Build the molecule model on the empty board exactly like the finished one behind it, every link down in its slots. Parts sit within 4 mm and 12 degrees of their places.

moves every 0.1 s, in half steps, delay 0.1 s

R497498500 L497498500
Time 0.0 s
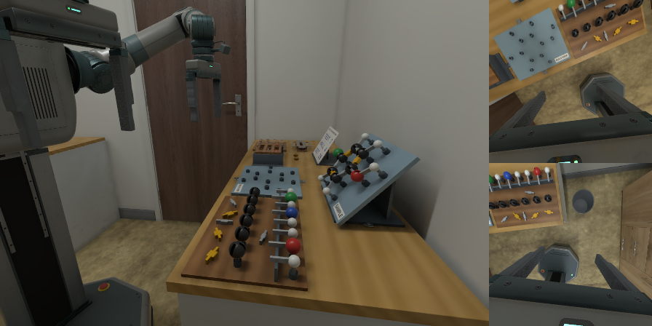C517 R441512341500600500459500409128e386436277 L468519453500600500459500409128e439428530

B504497500
B514490500
B523484500
B525483500
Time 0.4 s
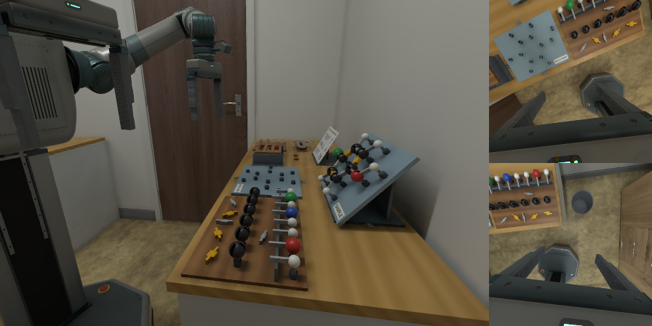C517 R443512338500600499459499409128e387436274 L469519450500600499459499409128e441428527

B517488500
hold
hold
hold
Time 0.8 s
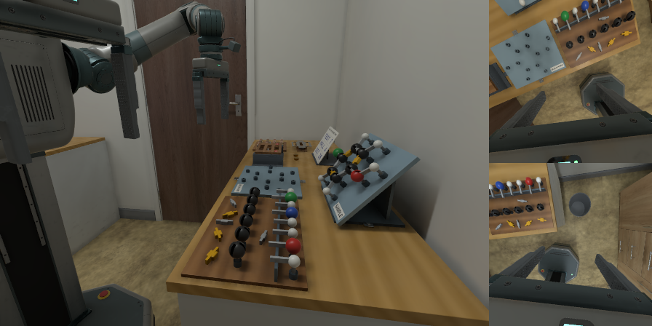C517 R448513329499600501459500409128e392436266 L474519441499600501459500409128e445428520

hold
hold
hold
hold
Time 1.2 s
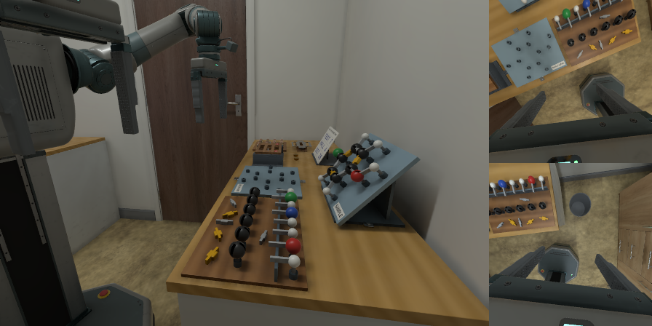C517 R447512331500600500459500409128e392436267 L474519443500600500459500409128e445428520

hold
hold
hold
hold
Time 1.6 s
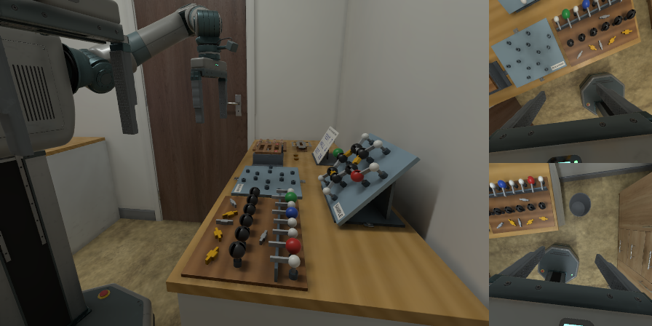C517 R447512331500600500459500409128e392435267 L473519443500600500459500409128e445428520

hold
hold
hold
L498498504500498500500
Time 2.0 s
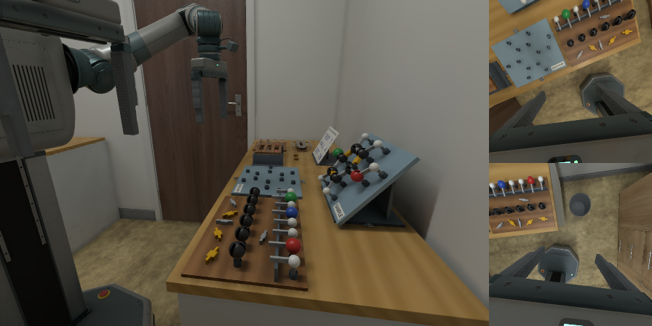C517 R447512331500600500459500409128e392436267 L474519443500600500459500409128e445428520

L500496507
L504496512499496498500
L506496515499494498500e491504512
L507496520498490497500e486504515
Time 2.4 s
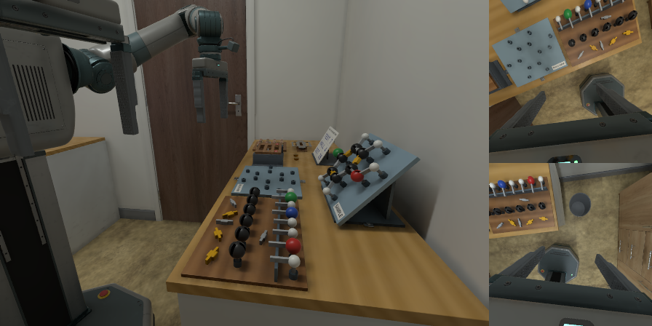C517 R447512331500600500459500409128e392435267 L474519445500600499460500408128e444429521

L508496524498488497500e483504518
L509496528498488497500e481510522
L511498532496486498500e481514524
L512498536496486498500e479518528
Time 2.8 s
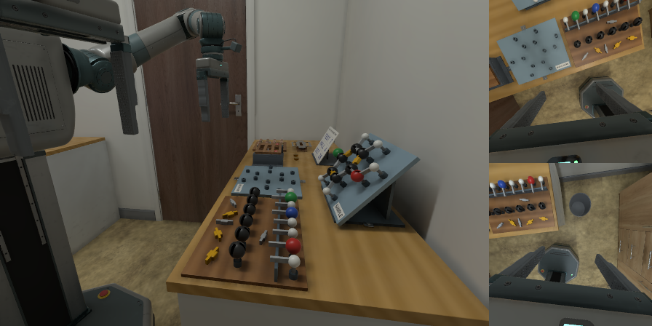C517 R447512331500600500459500409128e392436267 L476518449502600498467498406128e441430525

L511500539496484498500e477518529
L513502540496482498500e475522531
L511504542494482499500e474526532
L512508543494480499500e474528532
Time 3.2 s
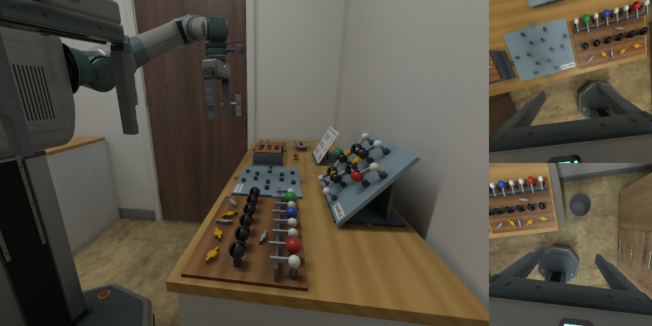C517 R447512331500600500459500409128e392435267 L479519456503600495476496403128e436434531

L509510543493480500500e473534535
L509514543493480500500e475540533
L509518538491482502500e478546534
L507522537491482502500e478552534
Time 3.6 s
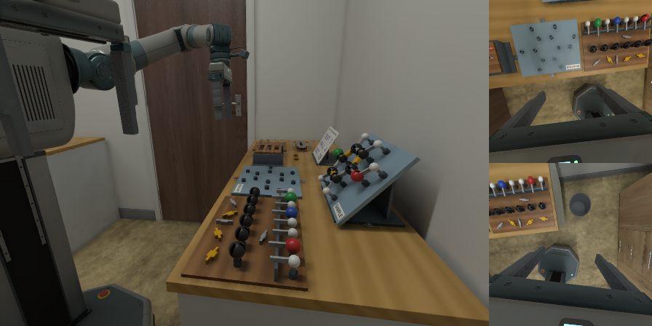C517 R447512331500600500459500409128e392436267 L481521463503599490488491401128e431441538

L508526534491482502500e481552529
L507530530491482504500e486560528
L505534524489482506500e489560523
L505538516489484506500e492568523
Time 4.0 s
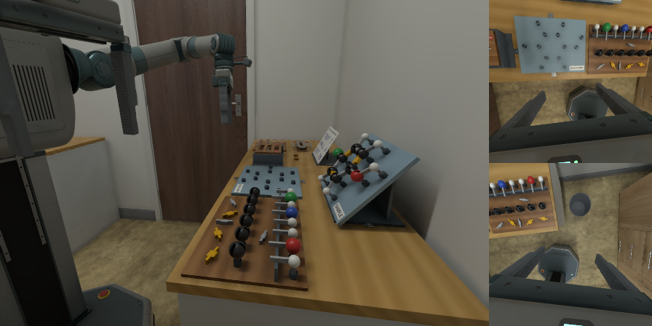C517 R447512331500600500459500409128e392436267 L483526469502599484499484401128e427451544

L504542509489486506500e499568516
L503544500489488506500e504574512
L504546492490490507500e510582510
L505546484490492507500e518586504
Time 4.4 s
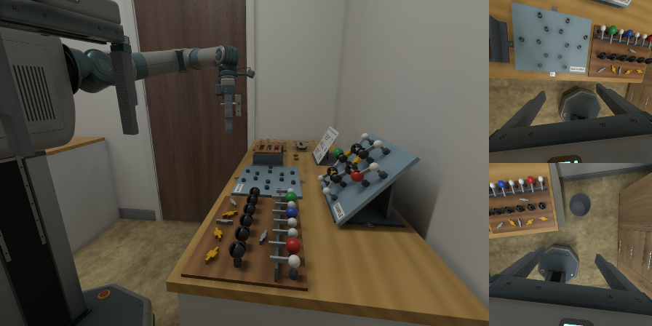C517 R447512331500600500459500409128e392436267 L484534470500597477508477403128e426462547

L507548475490496507500e526586498
L507548470490498507500e532580489
L509546461493498508500e534580485
Re501500502 L508542454493500508500e541572477
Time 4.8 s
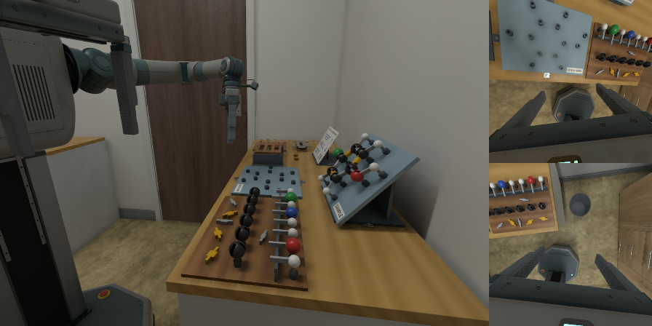C517 R447512331500600500459500409128e392436267 L486542466496596471512472405128e429475547

L509540448495502506500e545566474
L511536442495504506500e552560466
L512534436496506505500e557554460
L512530436498508504500e558544457
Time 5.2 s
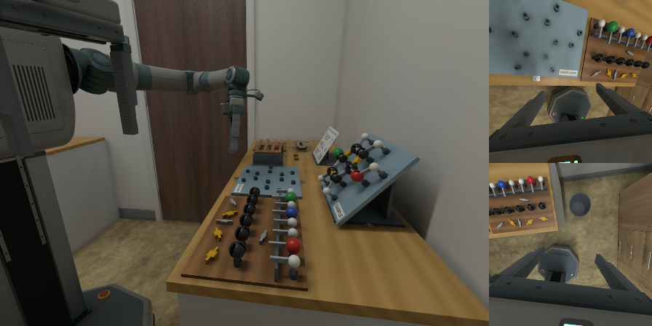C517 R447512331500600500459500409128e392435267 L488550458492595468512469406128e436486543

L512524436501508502500e558536454
L512520436503510500500e562526449
L513516438506510501500e560518450
L515512439506510501500e561508447
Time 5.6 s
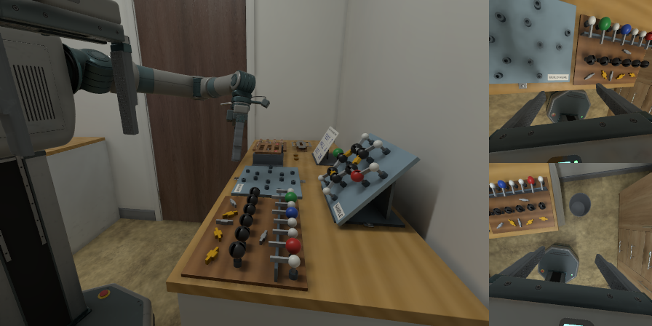C517 R447512331500600500459500409128e392435267 L491554447488595470508470405128e446493536

L516508441507512500500e559504446
L515504444508512497500e558494444
L516500448509512496500e555494444
L515496454511510494500e551486447
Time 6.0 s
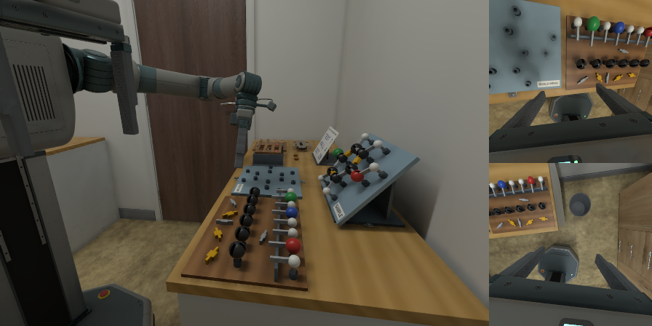C517 R447512331500600500459500409128e392435267 L494556437487596474501474403128e456493527

L516494458511510494500e549478446
L519492461512508493500e546472448
L519490466512508493500e543474448
L519488471513508490500e539470451
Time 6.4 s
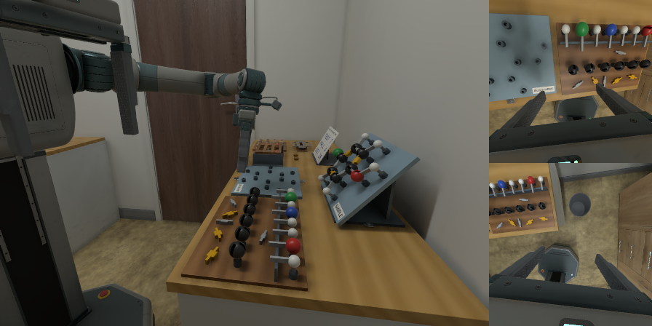C517 R447512331500600500459500409128e392435267 L497556429488598482495481402128e464490518

L519486476513508490500e534472455
L519484478511506492500e531468457
L518484481511506492500e527472460
L516486485511506492500e524468465
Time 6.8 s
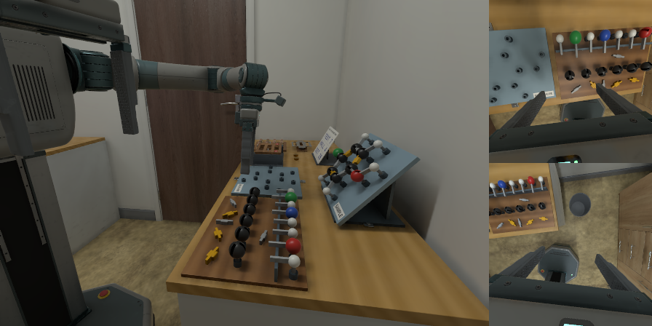C517 R447512331500600500459500409128e392435267 L501554425492599490490489401128e470485511

L516484488511506492500e523472468
L514484489510504493500e517474470
L513484490508502494500e516474471
L511486494506502495500e512478479
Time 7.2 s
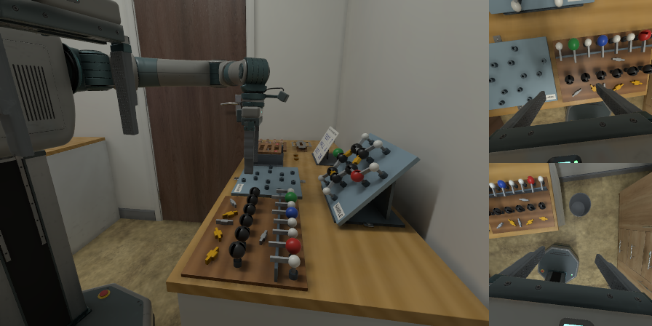C517 R447512331500600500459500409128e392435267 L504551423497600496486495401128e473480505

L509488496506502495500e510480480
L506490498505502496500
L503492498505500496500
L502494499
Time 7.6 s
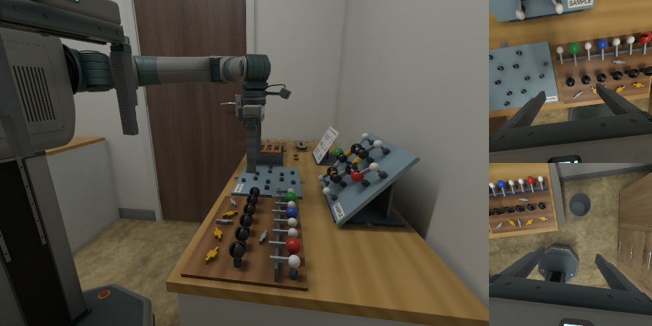C517 R447512331500600500459500409128e392435267 L506550423499600499485499401128e475476502

hold
hold
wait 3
L494496499
hold
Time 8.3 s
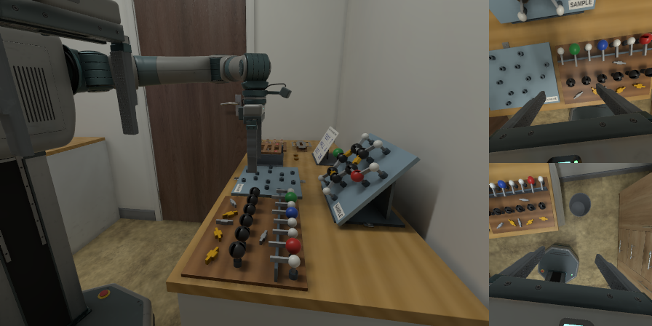C517 R447512331500600500459500409128e392435267 L506550423500600500485500401128e475475501

hold
L496496498
hold
R497498500
hold
R493498498 L497498500500502500483
R485498494
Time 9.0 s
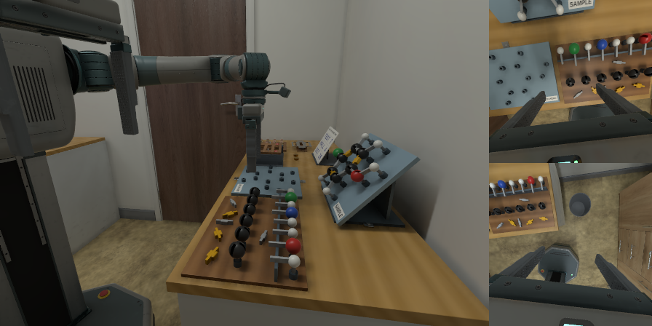C517 R447512331500600500459500409128e392435267 L506549422500600500485500401128e475475501

R472498486 L499504498500500500466
R457498475 L499516498
R439498465 L499534498500500500482
R426498458 L499552498
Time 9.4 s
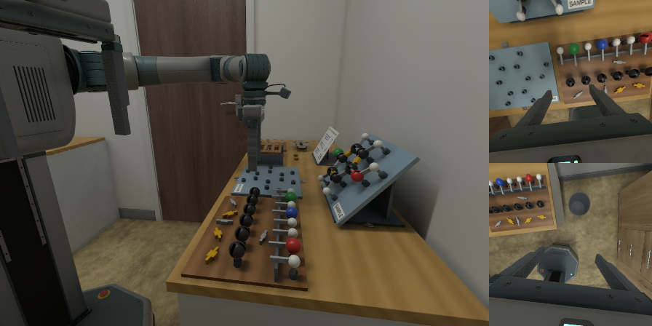C517 R443512329500600500459500409128e389436265 L506550422500600500485500401094e475476501

R421500457e437506455 L499562498499500498483
R425500459e436504458 L497564500
R438498467 L498554501499500498483
R455498476 L498540501
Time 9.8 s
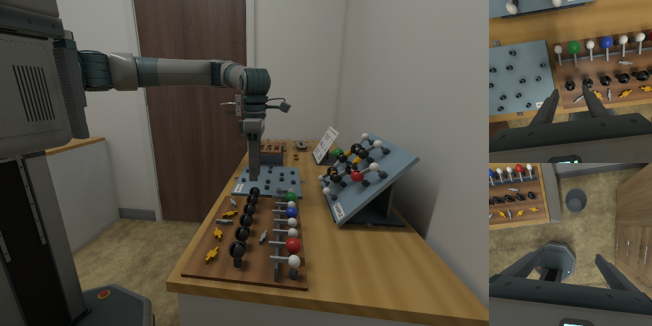C517 R431512322500600500459500409128e377436257 L506560422500600500485500401059e475480501

R472498486 L500524500
R485500494
hold
hold
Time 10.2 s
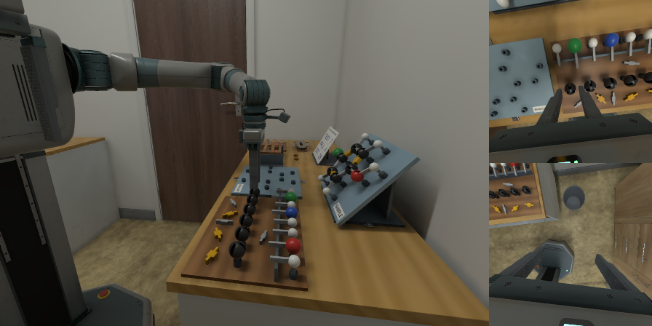C517 R425512319500600500459500409128e372437253 L506566422500600500485500401042e476483501

hold
R497498500
hold
R497496500
R494496499
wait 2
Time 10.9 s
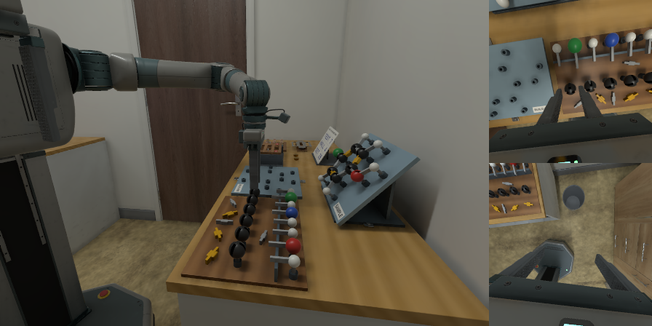C517 R425512319500600500459500409128e371437253 L506566422500600500485500401042e476483501

L497498500
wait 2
L498508501502502499500
L498518501
L498532501
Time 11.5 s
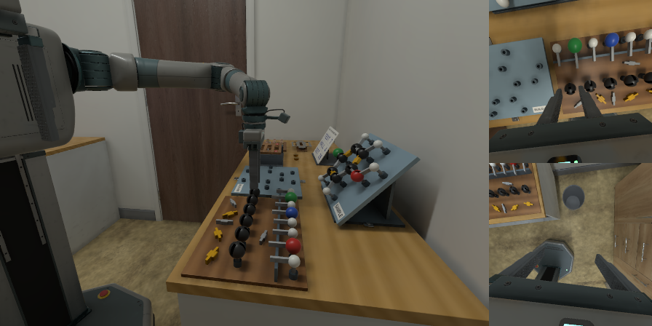C517 R425512319500600500459500409128e371437253 L506566422500600500484500401042e476483501

L498540501
L497536500
L497528500
hold
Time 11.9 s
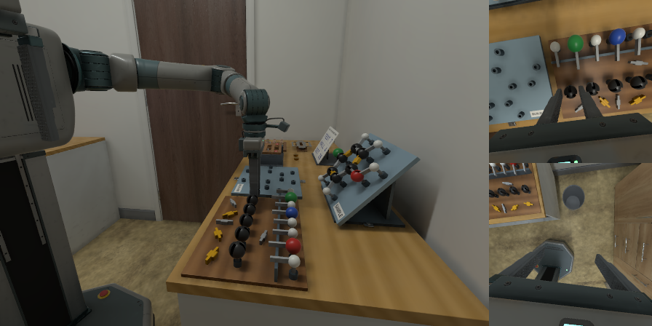C517 R425512319500600500459500409128e371437253 L506573423500600500484500401042e476486500

hold
hold
L498498501500500500496
hold
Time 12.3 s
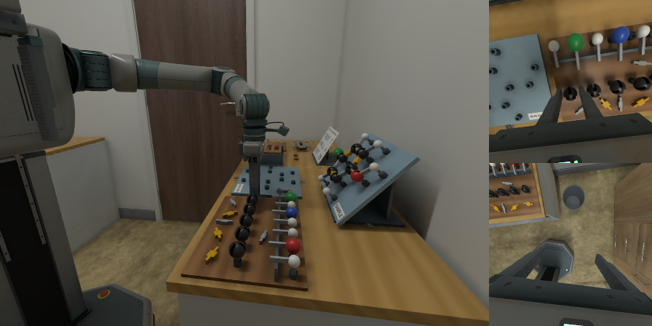C517 R425512319500600500459500409128e371437253 L506575422501600500484500401042e476487499

hold
L497498500500500500496
hold
L497498500500500500496
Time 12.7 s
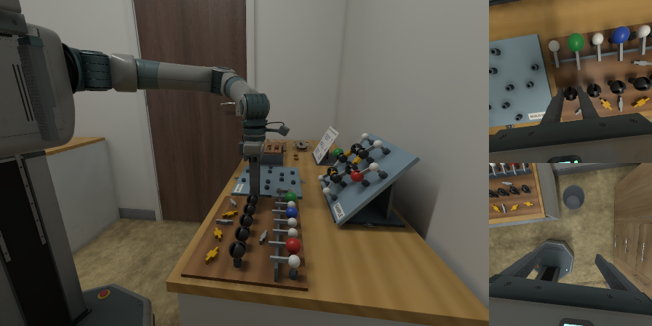C517 R425512319500600500459500409128e371437253 L506575422500600500484500401034e476487500

hold
L497498500500500500496
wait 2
L497496500
L498482501e502486499
L498462501
L498436501
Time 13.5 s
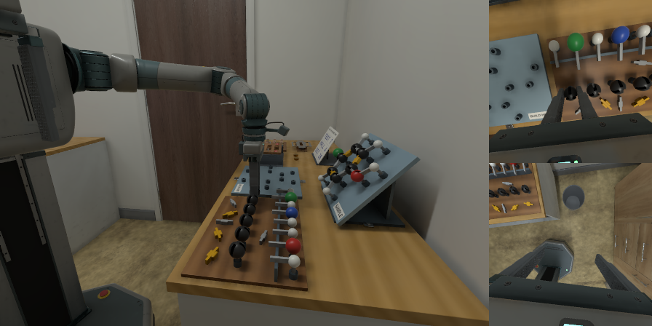C517 R425512319500600500459500409128e371437253 L506574422500600500484500401031e476486499

L498422504
L504424519500504500500
L509440543500510500500
L518462574500516500500
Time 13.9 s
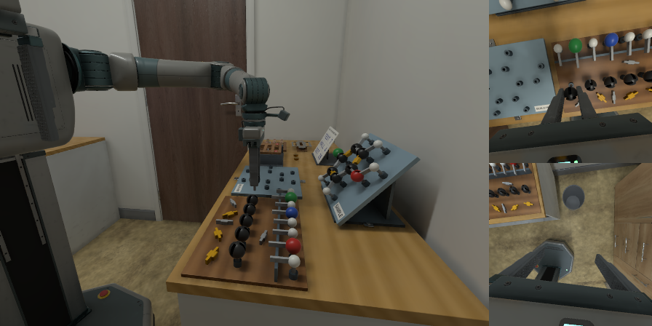C517 R425512319500600500459500409128e371437253 L506563424501600500483500401031e475481502

R498498501 L524482599500522500500
Re504502502 L529492613500524500500e459494565
L530496617500526500500
L531496619502526499500
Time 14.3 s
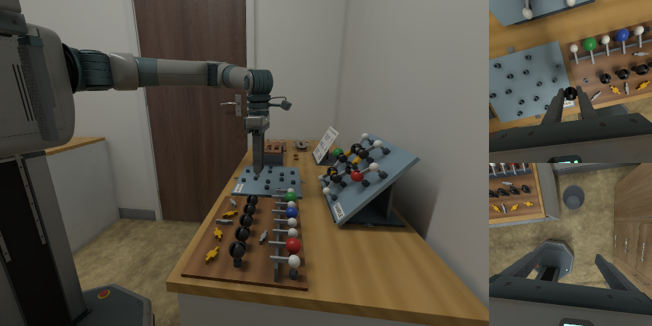C517 R425512319500600500459500409128e371437253 L510558438500600500472500404031e469479512

L529498620502526499500
L529500620502524499500
L529504620502524499500
L529516620502526499500
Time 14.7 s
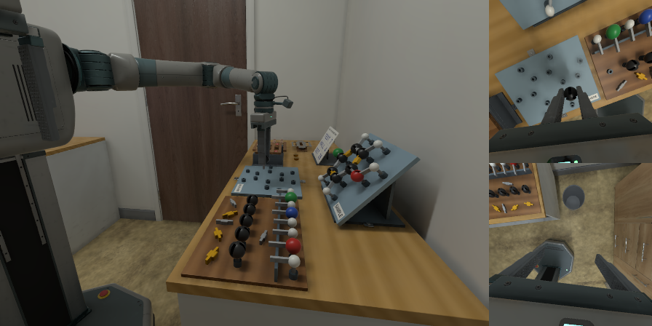C517 R425512319500600500459500409128e371437253 L516558459500600500458500409031e460480523

L530528617502526499500
L527542610502526499500e478506524
L524548597502524499500
L516542572502518499500
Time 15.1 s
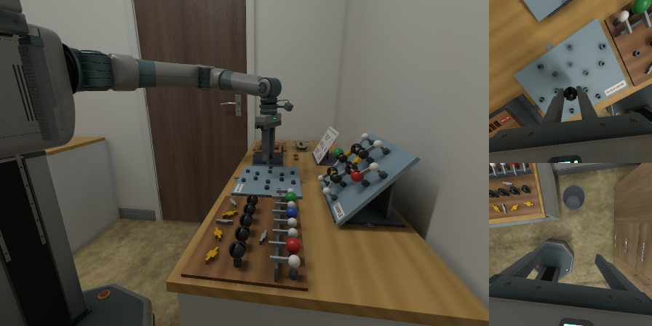C517 R425512319500600500459500409128e371437253 L522563479500600500444500417031e454481530

L511530549502512499500
L505514524502508499500
L502504509
hold
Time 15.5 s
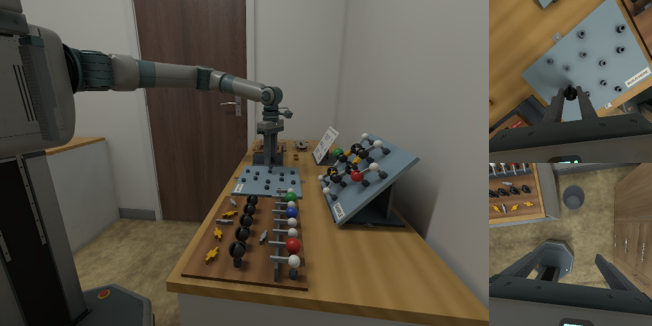C517 R425512319500600500459500409128e371437253 L525569489500600500437500422031e452482531

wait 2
L497498500
L497500500500498500500
L496504498
L496506498
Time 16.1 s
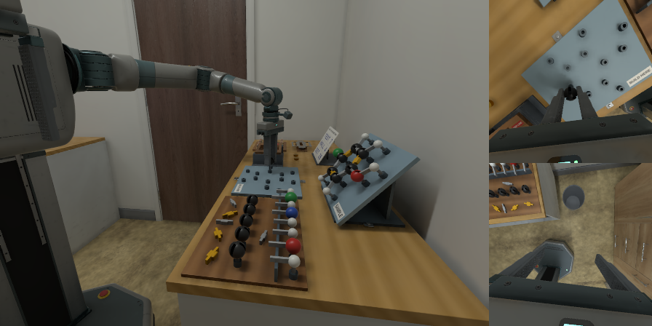C517 R425512319500600500459500409128e371437253 L525570490500600500437500423031e452482531

L497510500
L497510500
L499510498
L499510498
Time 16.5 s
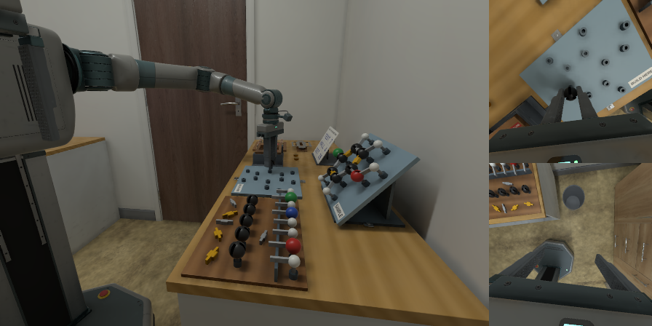C517 R425512319500600500459500409128e371437253 L524572490500600500437500422031e453483531

L499508498
L497504500
hold
hold
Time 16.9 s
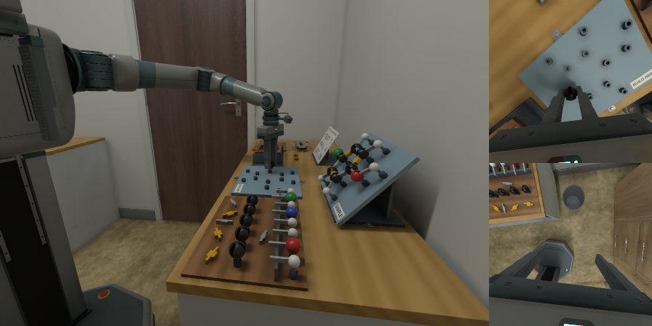C517 R425512319500600500459500409128e371437253 L525574490500600500437500422031e453483531

L497498500500500500510
L497498500500500500508
hold
hold
L497494500
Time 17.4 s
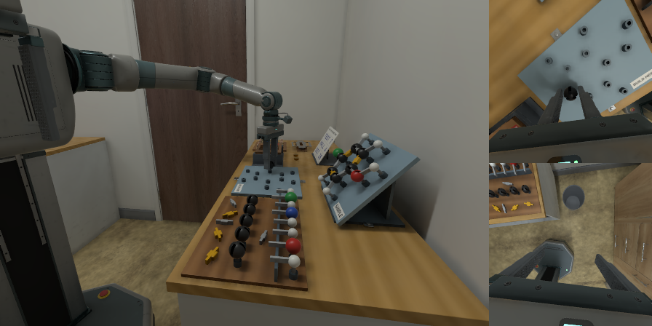C517 R425512319500600500459500409128e371437253 L525574490500600500437500422039e453484531

L497480500
L499464498
L498452497
L497448492
